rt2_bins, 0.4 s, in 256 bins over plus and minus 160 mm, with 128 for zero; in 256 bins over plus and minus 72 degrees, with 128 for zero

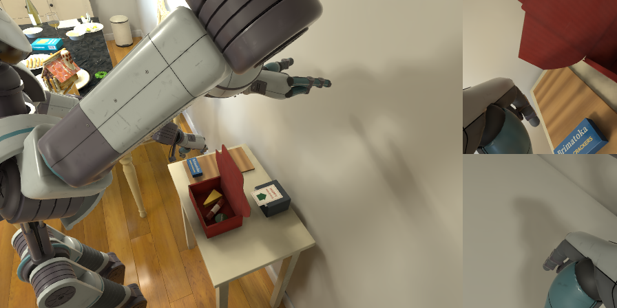R 659 -322 657, 98 -19 -3, -19 -98 0, 83, tips 21 -14 152, 22 125 154, 8 55 93. L 571 108 120, 15 40 -90, -93 37 0, 44, tips 21 -14 153, 21 -102 155, 9 -54 92. Camera 33 -686 1015, 51 52 -69, 73 -68 3

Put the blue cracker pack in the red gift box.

0 128 128 128 128 128 128 77 128 128 128 128 128 128 128 128 128 127 126 83 128 128 127 161 128 128 128 128 128 128 128 128 128
